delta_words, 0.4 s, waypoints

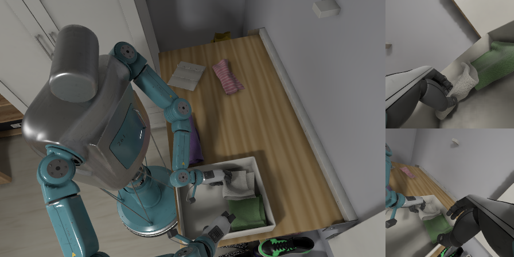R -15 892 199, -3 95 32, 81 -17 56, 49, tips 15 15 124, 21 79 125, 4 79 125. L 27 1091 415, 44 90 7, -86 44 -24, 8, tips 13 -36 123, 21 -58 124, 4 -60 125. Base. Camera 1915, -9 84 54, 99 11 0

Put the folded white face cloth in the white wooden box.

R right 0 open 1t500500500i500500500m500499500 L down 2 away 7 ccw 4 close 8t503491497i499505499m500504498 B500500500
